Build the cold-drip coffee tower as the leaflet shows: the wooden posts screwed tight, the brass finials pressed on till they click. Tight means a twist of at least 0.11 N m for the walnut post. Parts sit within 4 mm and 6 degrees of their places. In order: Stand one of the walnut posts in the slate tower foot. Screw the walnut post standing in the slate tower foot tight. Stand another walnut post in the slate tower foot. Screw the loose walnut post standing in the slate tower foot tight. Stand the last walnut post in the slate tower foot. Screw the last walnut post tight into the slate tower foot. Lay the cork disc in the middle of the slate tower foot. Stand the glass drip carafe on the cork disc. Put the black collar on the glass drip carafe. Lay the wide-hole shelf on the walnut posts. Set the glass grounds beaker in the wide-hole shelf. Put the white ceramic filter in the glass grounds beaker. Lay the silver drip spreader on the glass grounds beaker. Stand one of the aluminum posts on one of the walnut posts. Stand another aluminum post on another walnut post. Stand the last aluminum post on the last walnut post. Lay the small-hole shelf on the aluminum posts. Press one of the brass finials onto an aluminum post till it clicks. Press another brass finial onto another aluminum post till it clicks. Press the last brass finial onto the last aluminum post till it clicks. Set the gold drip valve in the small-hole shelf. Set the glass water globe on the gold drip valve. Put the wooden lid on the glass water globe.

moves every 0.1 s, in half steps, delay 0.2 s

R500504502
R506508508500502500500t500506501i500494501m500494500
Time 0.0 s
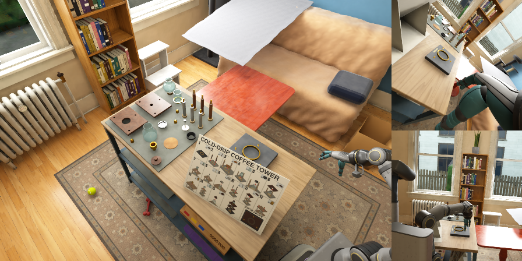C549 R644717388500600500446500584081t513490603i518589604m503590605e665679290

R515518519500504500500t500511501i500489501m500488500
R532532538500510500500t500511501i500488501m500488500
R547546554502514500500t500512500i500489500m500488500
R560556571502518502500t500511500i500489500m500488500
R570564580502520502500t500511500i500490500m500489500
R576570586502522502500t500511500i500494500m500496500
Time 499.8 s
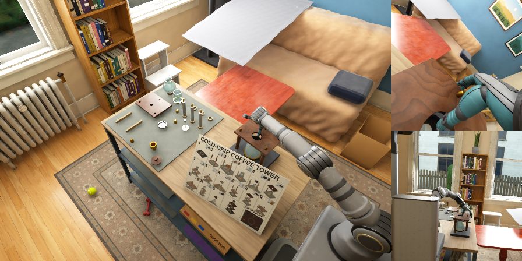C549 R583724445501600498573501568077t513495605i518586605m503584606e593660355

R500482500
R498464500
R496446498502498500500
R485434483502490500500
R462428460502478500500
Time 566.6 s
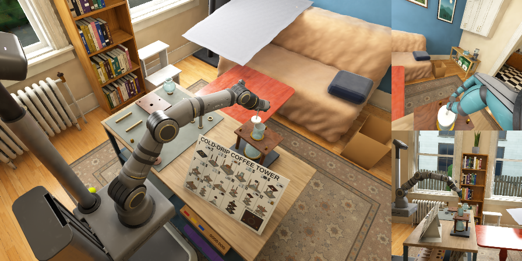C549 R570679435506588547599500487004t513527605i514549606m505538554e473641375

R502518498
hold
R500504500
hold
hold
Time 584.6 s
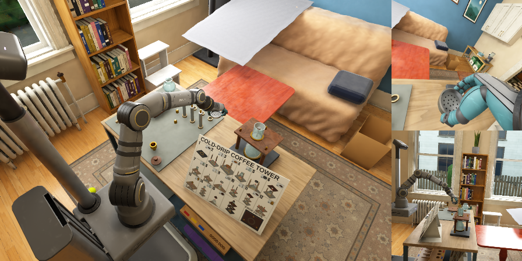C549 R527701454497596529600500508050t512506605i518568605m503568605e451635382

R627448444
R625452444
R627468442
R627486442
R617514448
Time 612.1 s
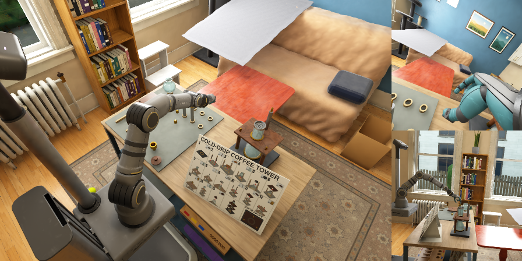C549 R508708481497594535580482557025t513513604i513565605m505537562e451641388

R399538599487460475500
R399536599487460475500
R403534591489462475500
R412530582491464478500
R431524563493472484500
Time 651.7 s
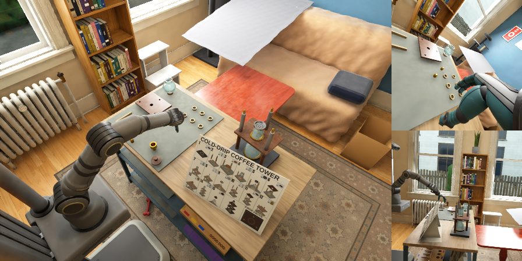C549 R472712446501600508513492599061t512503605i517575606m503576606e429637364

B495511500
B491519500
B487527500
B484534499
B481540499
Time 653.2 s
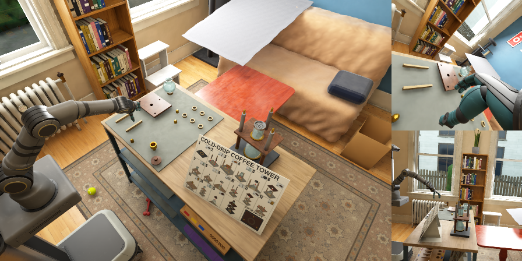C549 R409712467501600508514492599061t512503605i517575606m503576606e362637387

B467570499
B468568499
B469566499
B470563500
B472559500
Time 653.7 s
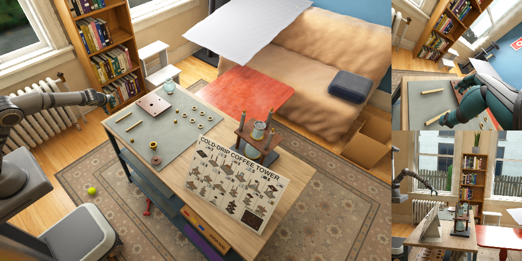C549 R373712480501600508514492599061t512503605i517575606m503576606e326637399

B474554499
B477549499
B479544499
B482538500
B486532500
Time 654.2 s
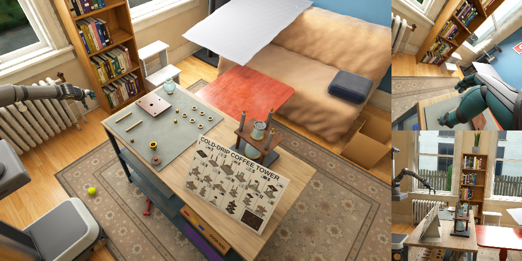C549 R344713490501600508515492599061t512503605i517575606m503576606e298637409

B490525499
B493518499
R498498496 B496510499
B498505499
B499509496
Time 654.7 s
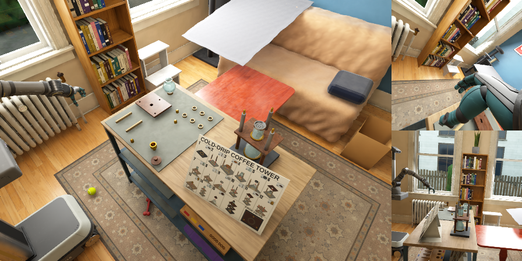C549 R331713496501600508515492599061t512503605i517575606m503576606e284635411

B499520491
B499533486
B499545480
B499555475
B500563471
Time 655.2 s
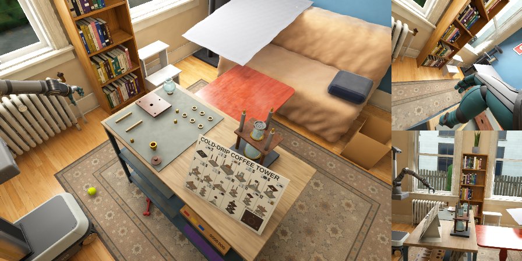C549 R327712498501600508517492598061t512503605i517575606m503576606e276634417

B501567469
B502570467
B501570467
B500569469
B498564472
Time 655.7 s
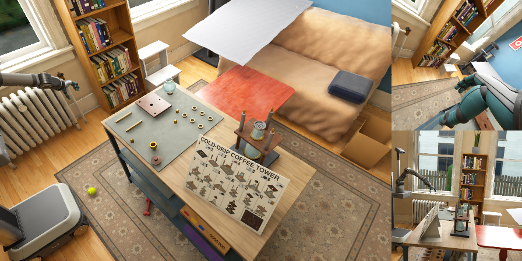C549 R316712511502600508528491596061t512503605i517575606m503576606e258635438

B498557475
B498547479
B498536484
B499524489
B499512495
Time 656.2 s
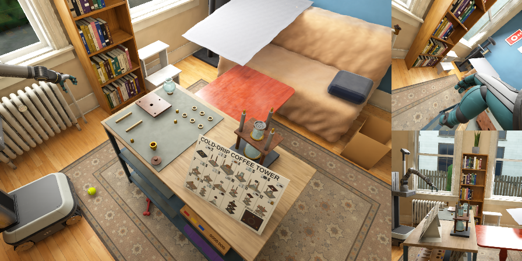C549 R308712525503600508536492593061t512503605i517575606m503576606e244635455

B500505495
B501506490
B502511481
B502517472
B503523464
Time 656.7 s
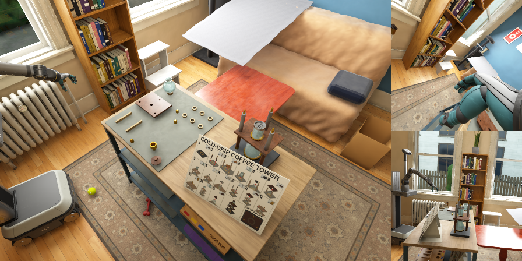C549 R308712525503600508539492592061t512503605i517575606m503576606e242635458

B504528455
B504533448
B505537440
B506541434
B507544428
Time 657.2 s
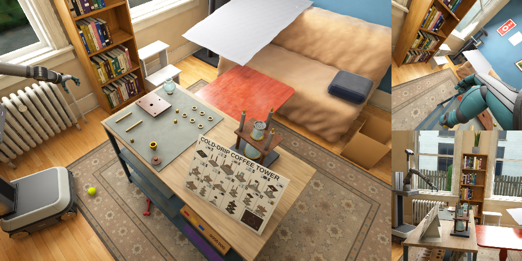C549 R314712520504600507552492585061t512503605i517575606m503576606e239635463

B508548423
B508551419
B509553415
B509554412
B510555411
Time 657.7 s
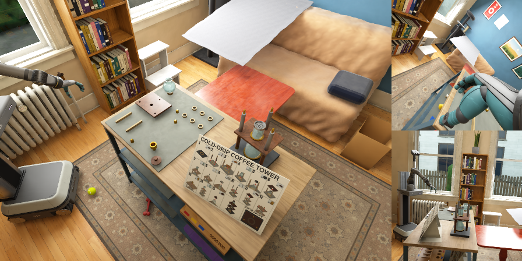C549 R324712507506600506572492569061t512503605i517575606m503576606e237635471

B510555410
B510555410
B509555411
B509554413
B509552416
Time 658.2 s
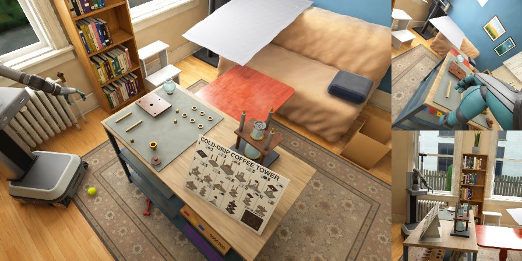C549 R330712488507600504590492543061t512503605i517575606m503576606e236635481

B508550419
B507547424
B507544429
B506540435
B505537442
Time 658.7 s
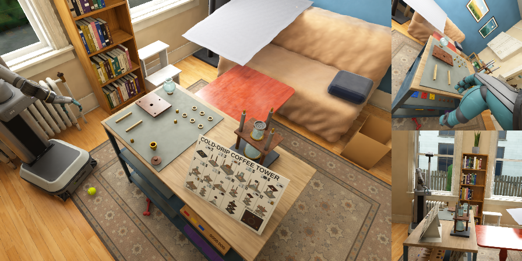C549 R331712471508600502598492516061t512503605i517575606m503576606e239635490

B505533450
B504529457
B503523464
B502517473
B502510482
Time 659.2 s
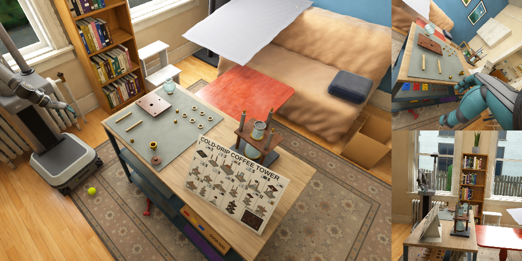C549 R329712460508600500600492498061t512503605i517575606m503576606e242637494

R504500494 B501505490
B500505496
R504500494 B500514499
B500527499
B500541497
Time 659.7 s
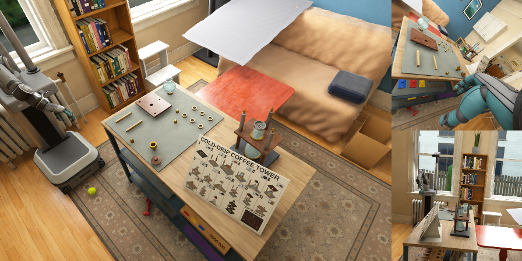C549 R328712457508600500599492493061t512503605i517575606m503576606e244637496

B501552496
B501561496
B501566496
B501569495
B501568495
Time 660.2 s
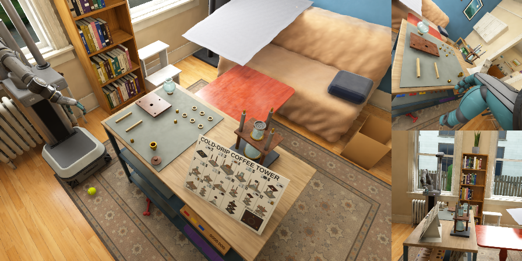C549 R343712474508600499599492492061t512503605i517575606m503576606e261637515

B501564495
B501557496
B501547497
B501536498
B500522498
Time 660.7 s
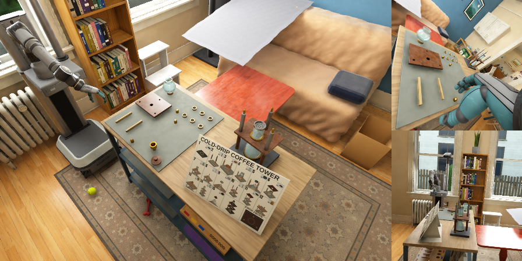C549 R363712496508600499599492490061t512503605i517575606m503576606e281637537

B502510499
B511504498
B526505497
B542509495
B552512494
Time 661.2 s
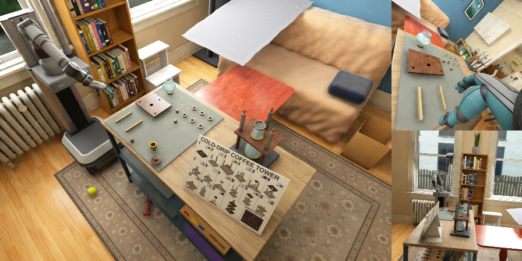C549 R369712499508600499599492490061t512503605i517575606m503576606e288637538

B556513494
B553512494
R502498496500500498500 B543510495
B530507496
hold
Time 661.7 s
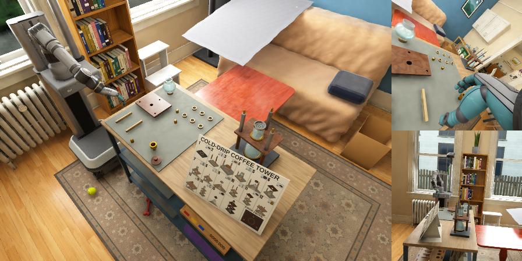C549 R392713484507600499599493488061t512503605i517575606m503576606e308637526

R483490513
R490498505
hold
hold
hold
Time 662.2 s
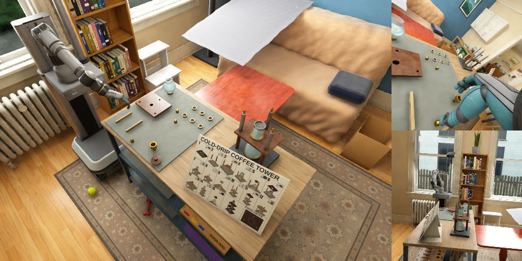C549 R395712481509600499599491487061t512503605i517575606m503576606e310635525

hold
R507510512500494500500t501494500i500506500m500506500 B500500500
R517520529500486502500t501489499i500512499m500511500
R531534554500476502500t500488498i500512498m500513499
R544546572500468504500t500492498
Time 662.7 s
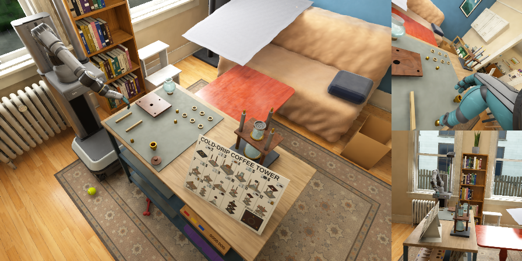C549 R396712481509600499599491488067t513500605i517579606m503579606e310635524

R554554589500460504500
R557560597500456504500
R561562603500452504500
R561564605500452504500
R561564605500452504500
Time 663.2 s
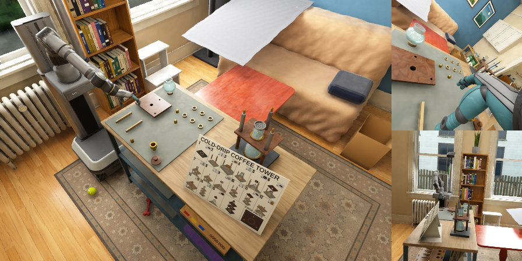C549 R405722497506600501599494512081t513489603i517589604m503590605e317641522

R561564605500452504500
R561564603498452502500
R561564605498454502500
R561564603498454502500
R561562603498454504500
